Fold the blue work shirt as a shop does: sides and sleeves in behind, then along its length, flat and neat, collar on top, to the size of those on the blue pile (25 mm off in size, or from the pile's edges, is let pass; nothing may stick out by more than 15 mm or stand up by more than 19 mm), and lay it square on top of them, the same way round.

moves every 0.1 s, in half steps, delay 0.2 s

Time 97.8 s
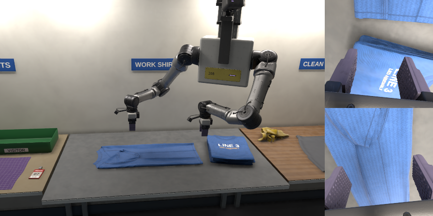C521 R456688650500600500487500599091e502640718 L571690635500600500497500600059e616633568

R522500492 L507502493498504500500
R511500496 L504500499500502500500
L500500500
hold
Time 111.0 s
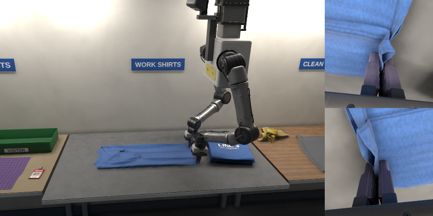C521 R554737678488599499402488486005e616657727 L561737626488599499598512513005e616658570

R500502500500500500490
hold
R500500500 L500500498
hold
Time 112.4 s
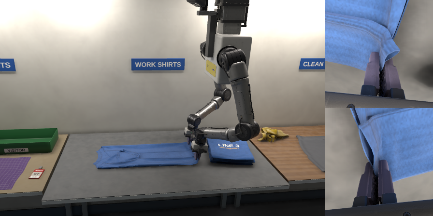C521 R554729678488599499402488487005e616652727 L561729626488599499598512513005e616652570

R502460500e500458500 L500460500e500460502
R500462500e500458500 L500460500e500460502
R500460500e500458500 L500458500e500458502
R500460500e500458500 L500460500e498458502
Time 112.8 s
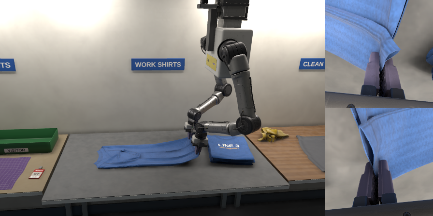C521 R554719678488599499402488487005e616642727 L561719626488599499598512513005e617643570

R500468500e498458498 L500470500e495460503
R500484500e496472497 L500484500e495474505
hold
L500500500
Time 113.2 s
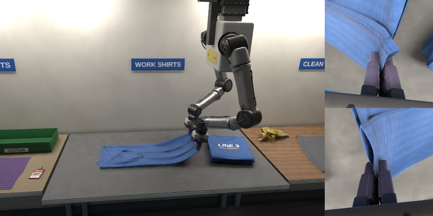C521 R554712678488599499402488487005e616633727 L561712626488599499598512513005e616634570

hold
hold
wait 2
R502494500500500502500 L504494501
R506486501 L506486501
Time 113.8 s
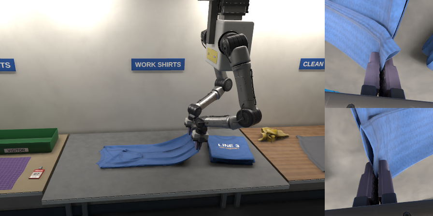C521 R554712678488599499402488487005e616632727 L560712626488599499598512513005e616633571

R510476502500500502500 L510476502500500502500
R512468502499500504500 L510468502499500504500
R516456503499500506500 L514456502499500506500
R518448503499502508500 L518448503499500506500
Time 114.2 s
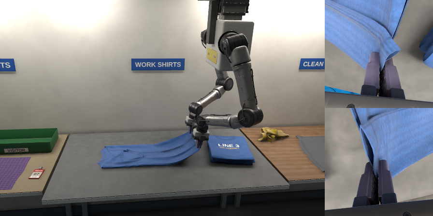C521 R555707678486599498402486487005e619631728 L562707626486599498598514513005e619632569

R518442503499502508500 L520442502499500508500
R518438503499500508500 L518438501499500508500
R518436503499500508500 L516436503499500508500
R515436505499500508500 L516436503499498508500
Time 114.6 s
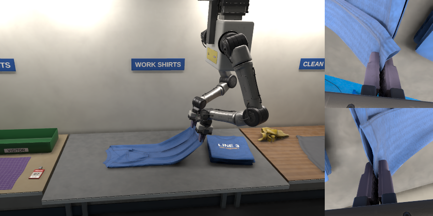C521 R558697679481598497403481488005e625627731 L566697626482598498597519513005e623630567

R514436502499500508500 L514436502499498508500
R514436500501500508500 L514436502499500506500
R514436500501500506500e532478502 L512436502499502506500
R512436502499500506500e530478501 L512436500499500506500
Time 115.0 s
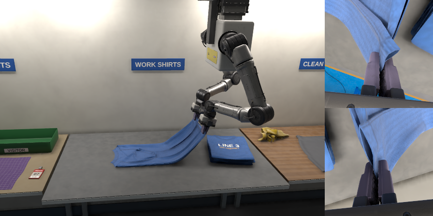C521 R562683679476597496404476488005e632623735 L569683627476597497596524513005e628627564

R510438502499500506500 L510438502499500506500
R510442502499500506500 L508442501499500506500
R506450501499500506500 L506450501
R504460501 L506460501497500504500
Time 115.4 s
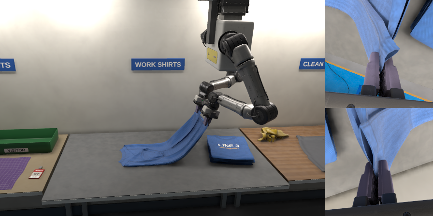C521 R564670680472596496405472488005e638618735 L571670627472596497595528513005e632625563

R502472500502500502500 L504472503
R502480500 L502482500500500502500
R502490500500500502500 L500492500
hold
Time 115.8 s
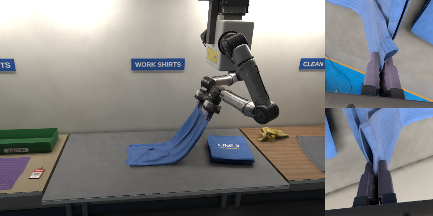C521 R565662680470595496406470488005e641616736 L572662628470595495595530512005e634624564

L500500500
hold
hold
hold
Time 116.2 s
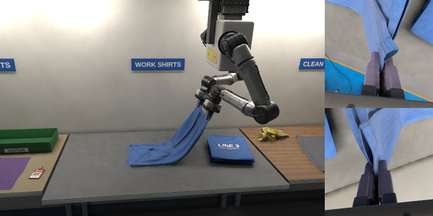C521 R566661680469595496406469488005e641615736 L572661627470595496595530512005e634624564

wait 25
R494500499 L494500501
R486500500 L486500500
R474500499 L472500499500500502500
R464500500500502500500 L462500499
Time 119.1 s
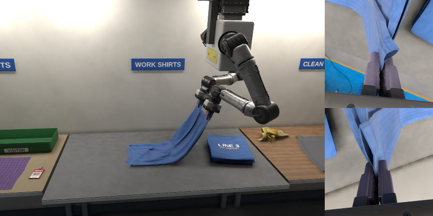C521 R565661680469595496406469488005e641616736 L572661627470595496595530512005e634624564

R451500499 L451500499500502502500
R443502498 L443500498
R438504497502502500500 L438502497500502500500
R435506499 L436504497500502498500
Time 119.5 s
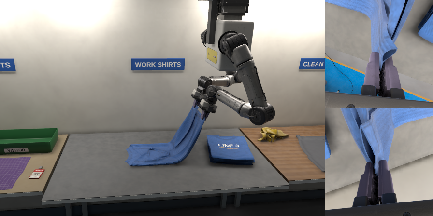C521 R556661680469595496406469489005e633622732 L563661627469595496594531512005e626628566

R433508498501500496500 L434508496501502496500
R433512498501500494500 L434512496501500494500
R434516496501500494500 L434516494501500494500
R438520495501500494500e442528471 L438520495501500494500
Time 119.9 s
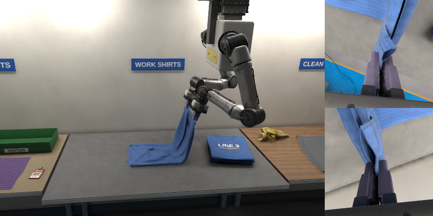C521 R545663679471596497405471489005e624629728 L551662627471596497595530511005e618631568

R442522496501500494500 L440524495501500494500
R444524496501500494500 L442524496501500494500
R444528496501500494500 L444526496501500492500
R446532496501500492500 L446530494501500492500
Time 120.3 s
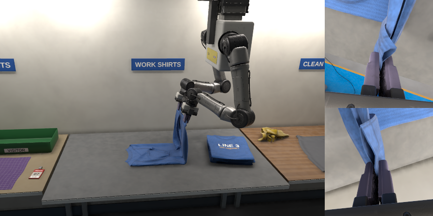C521 R530667678476597498404476489005e608636722 L536667625476597497596524511005e604635571

R448534495499500492500 L448534495501500492500
R448536495499500492500 L448536493501500494500
R450540495501500494500 L450540495501500494500
R450544493501500494500 L452544494501500492500
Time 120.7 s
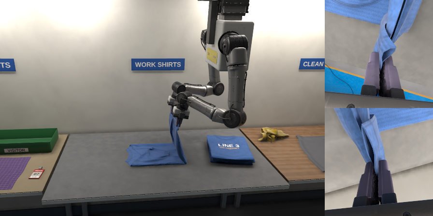C521 R520673677481598498402481489005e598638719 L526673625481598498597519511005e597636573

R454548496501500492500 L452548496501500492500
R454548496501500492500e453502479 L452550494499500494500
R458550497501500494500 L456550494499500494500
R462550495501500494500 L462548495501500494500
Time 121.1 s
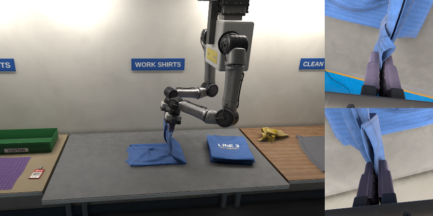C521 R509683676486599498402486489005e587639716 L515682623486599499598514512005e588637576

R470544499501500494500 L470544497501500494500
R476534498 L476536498501500496500
R484526497500500498500 L484526497501500496500
R490518498500500498500 L490518498
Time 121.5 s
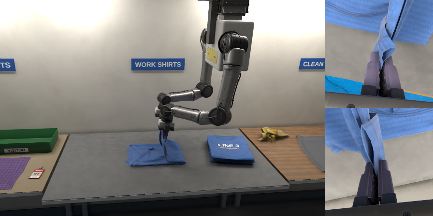C521 R501693675491600499401491489005e578639713 L507693623491600499599509512005e580636580

R494508499
hold
R502500500500500498500
hold
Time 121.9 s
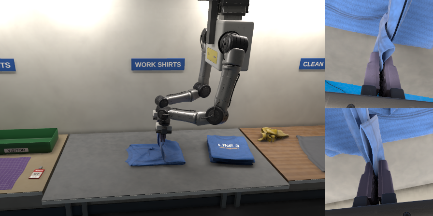C521 R498697675492600499401492489005e574639712 L504697622492600499599508512005e577636581

hold
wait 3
R500498500
Re503512496 Le502512500
Re504520499 Le502520498
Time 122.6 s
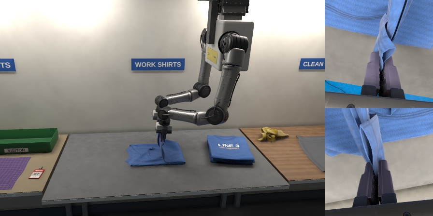C521 R498697675493600499401493489005e574639712 L504697622492600499599508512005e577636581

Re502526500 L500498500e501524496
R500498500e502526500 Le499524494
Re502530500 Le499528494
Re502534500 Le499532494
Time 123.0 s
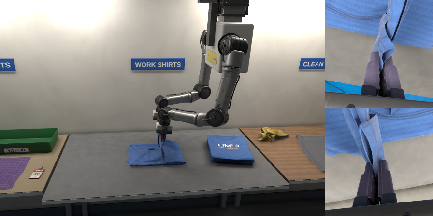C521 R498697675493600499401493489005e575642711 L505697622492600499599508512005e577639581

Re500538500 Le499536494
Re500542500 Le497540493
Re498544500 Le497542493
Re496544499 Le495542495
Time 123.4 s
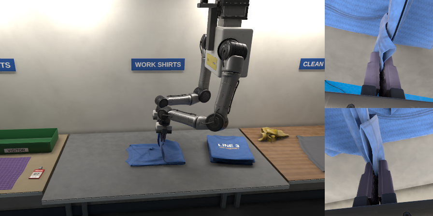C521 R498697675493600499401493489005e575652711 L504697622492600499599508512005e577648579

Re496542499 Le495542495
Re494542497 Le494540497
Re494542497 Le492540497
Re492542497 Le492540499
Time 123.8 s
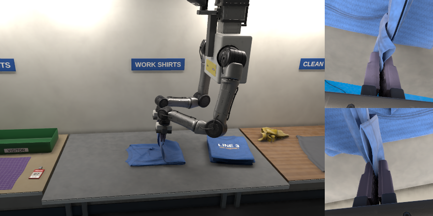C521 R498697675493600499401493489005e574661711 L504697622492600499599508512005e576657578

Re492542497 Le490540498
Re491542496 Le490540498
Re491540494 Le490538500
Re491536494 Le490534500
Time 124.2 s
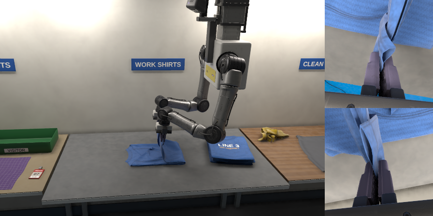C521 R498697675493600499401493489005e573670711 L504697622492600499599508512005e575666577

R500502500e491530496 L500502500e492528501
Re492526497 Le492524501
Re494520497 Le494520501
hold
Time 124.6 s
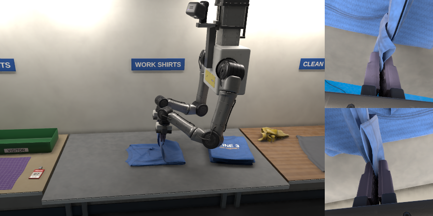C521 R498697675493600499401493489005e572675710 L504697622492600499599508512005e573671577

Re496510499 L500502500e496510501
hold
hold
hold
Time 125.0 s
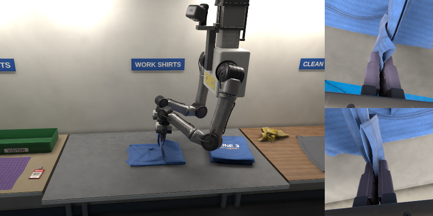C521 R498697675493600499401493489005e571679709 L504697622492600499599508512005e572674578

hold
hold
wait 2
R496504499 L496504499500500498500
R490510500500500498500 L492508499
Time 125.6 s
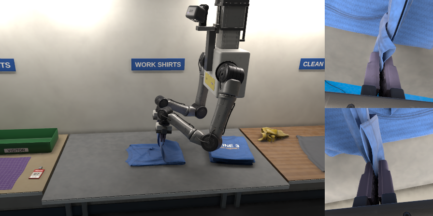C521 R498697675493600499401493489005e571679709 L504697622492600499599508512005e572674578

R484514499501500496500 L484514499501500496500
R478518498501500494500 L478520498501500496500
R470526497499500494500 L470526497501500494500
R464532496499502494500 L466532496501500492500
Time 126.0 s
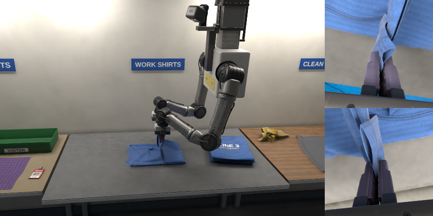C521 R495700674495600500401495488005e568678709 L501700622495600500599505512005e570674578

R462536497501500492500 L460534497501500492500
R460536495502500490500 L460536497499502492500
R458536495502500490500 L458538495499502492500
R458536495501500492500 L458538495501500492500
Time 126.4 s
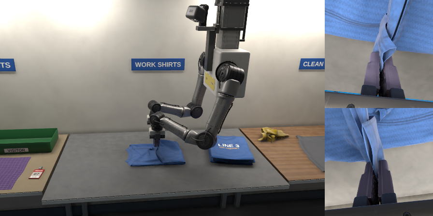C521 R489706674500600500401500489005e562677707 L494706621500600500599500512005e565673580

R458538497499500492500 L458536495501500492500
R460538497499500492500 L460536497502500490500
R458536497501500492500 L458536497502500490500
R458536497502500490500 L458538497499500492500
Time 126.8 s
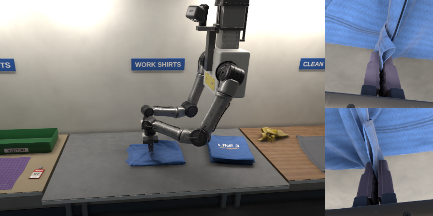C521 R480714673507600500401507489005e553675705 L486714620507600501599493511005e557670583

R456536496502500490500 L458538495499500492500
R458536497501500492500 L458536497502500490500
R460534497501500492500 L460534495502500490500
R462532497499500492500 L462532495501500492500
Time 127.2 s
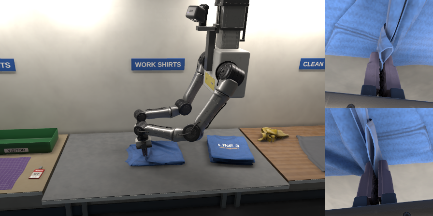C521 R470723671514599502402515489005e538668701 L476723619515599502598485511005e544664590

R468526496499500492500 L468528496501500494500
R476522498501500494500 L474522497501500496500
R482516499 L482516497499500496500
R490510500500500498500 L490510498
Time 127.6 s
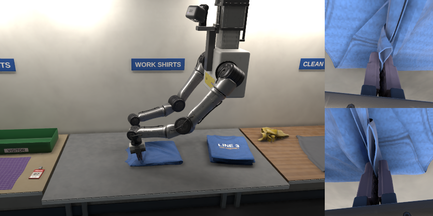C521 R463729671520598502403520489005e527660698 L469729618520598503597480511005e534657596

R494504501
hold
hold
hold
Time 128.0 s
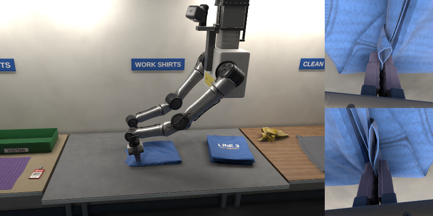C521 R461731671521598502403521489005e524657697 L467731618521598502597479511005e531654599

R500500500 L498500500
hold
hold
hold
hold
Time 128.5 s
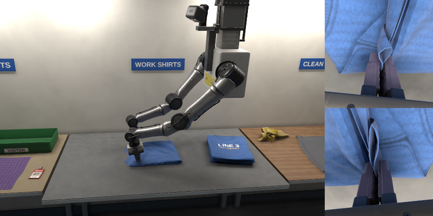C521 R461731671521598502403521489005e524657697 L467731618521598502597479511005e531654599

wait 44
R498498500500500500511 L498500500500500500511
R494498499500500500525 L494498499500500500525
R488496498 L488496498
R484494499500500500534 L484494497500500500535
R482494499 L482492499
R482492499500500498530 L482492499500500500531
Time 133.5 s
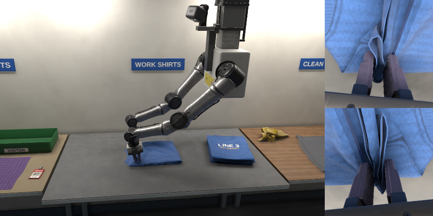C521 R460730670520598502403521489024e522656696 L466730618521598502597479511023e529652600

R480490496 L480490498
R480488496500500500526 L480488496500500500527
R482488497 L482488497
R486488498500500500516 L484488499500500500517
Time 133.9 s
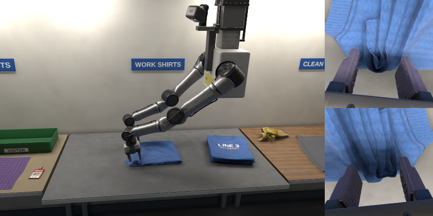C521 R455728670521598502403521489064e516649694 L461728617521598502597479511063e523645603

R486488498 L486488500
R486490498 L488488498
R490492498 L494492499
R496496499 L498494498e501504496
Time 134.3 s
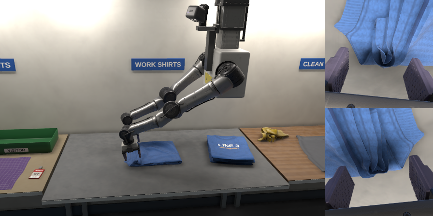C521 R452726669521598502403521489080e512644692 L458725617521598502597479511080e518638607

R498498502 Le505508493
hold
hold
R500500500
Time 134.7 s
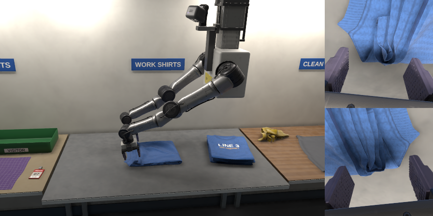C521 R451725669521598502403521489080e510642692 L458725617521598502597479511080e519639606

hold
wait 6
R500502500500500502500 L498502498
R498506502500500502503 L498504498500500502503e500504498
R497510506500500502500 L499508496499500504500e508514491
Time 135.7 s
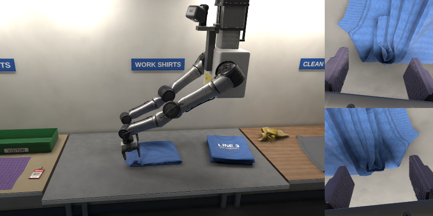C521 R451725669521598502403521489080e510642692 L458725617521598502597479511080e519639606

R497510504499498504504 L500514490499498504504e510512492
R497516506501498506500 L500516490501498506500e503508496
R497522508501498508500e500502500 L499520492501498506506e502502500
R495520503499498508500e496494497 L499522494499498508500e492484513
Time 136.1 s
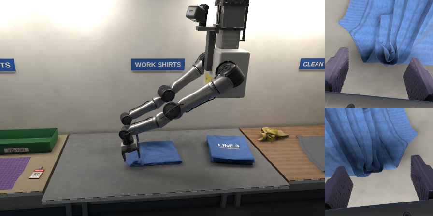C521 R451727670518598502402518488084e510642692 L458727615518598502598482512084e519640605

R499522504499498506500e491484494 L500520498499500508500e481470525
R498510502e487478492 L502512500e486476520
Le495490507
hold
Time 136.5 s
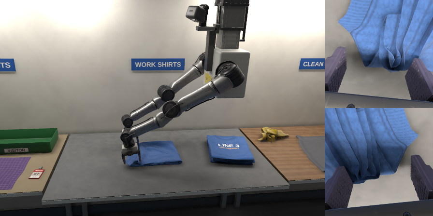C521 R450731671514599502402514487084e509640691 L458731614514599502598486512086e518637608

hold
hold
hold
R498494500500500502500e521528510 L496494499500498500500e525540472
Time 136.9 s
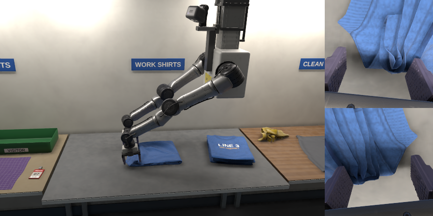C521 R450731671513599502402513487084e508639691 L458731614513599502598487512086e517636608

R500484500e541558520 L498484500e551576444
R504470499e548566525 L507470497
R504454499e543554522 L506456499500500502500
R500442500500500502500e535540518 L498442500
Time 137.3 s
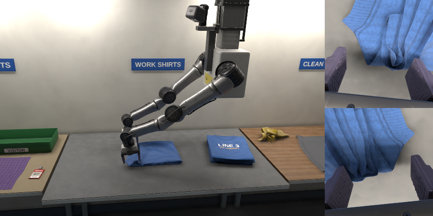C521 R450729671513599502402513487084e512645693 L457729614513599502598487513086e522644603

R498438500 L498438500500500502500
R500440498500500502500 L498438500500500502500
R500442498 L500444500
R502456500 L500456500e502502478
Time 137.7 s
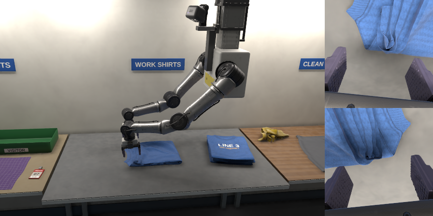C521 R450717671511599502401511487084e520654697 L458717614511599501598489513086e529652594

R498468500500500500500 L500470500500500500500e501500484
R500484500 L500484498e499498492
R500494500 L500494500
hold
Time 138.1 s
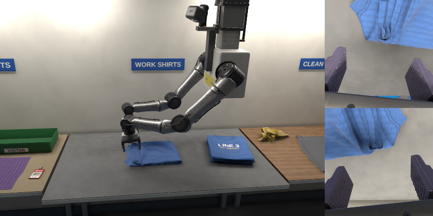C521 R450709671511599502401511487084e522657698 L458708614511599501599489513086e530653589

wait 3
L500500502
L498500502
hold
hold
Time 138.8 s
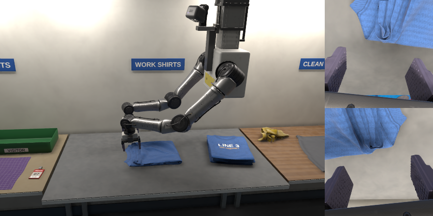C521 R450708671511599502401511487084e522656698 L458708614511599501599489513086e530653589

hold
R500502500 L500502500
R500512500e502514498 L500512500e502514500
R500526500e502530498 L500526500e502530498
R502542500e502544500 L502542500e502542498
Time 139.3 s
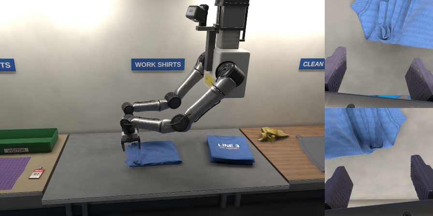C521 R450709671511599502401511487084e522656698 L457708614511599501599489513086e530652590

R502552500e500544500 L502552500e500544500
R500554500e500544500 L500554500e500544502
R498548500e500544500 L500550500e500544502
R498544500e500546500 L500544500e502546500
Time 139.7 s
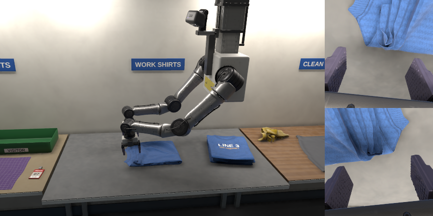C521 R450718671511599502401511487084e522666698 L458718614511599501599489513086e530662590

R500546500e502546500 L500544500e502546500
R500544500e502546500 L500544500e500544500
R500542500e502546500 L500542500e500544500
R500534500e502546500 L500534500e501544496
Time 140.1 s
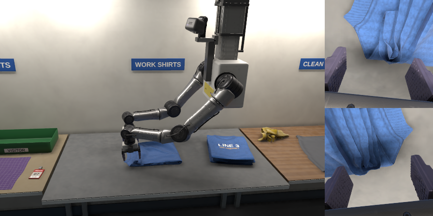C521 R450727671511599502401511487084e522673698 L458727614511599501599489513086e530670590

R500522500e502536502 L500522500e501534496
Re502516502 Le500514498
L498500500
hold
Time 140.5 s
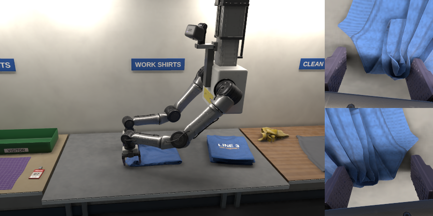C521 R450734671511599502401511487084e522682698 L458734614511599501598489513086e530679589

hold
hold
hold
hold
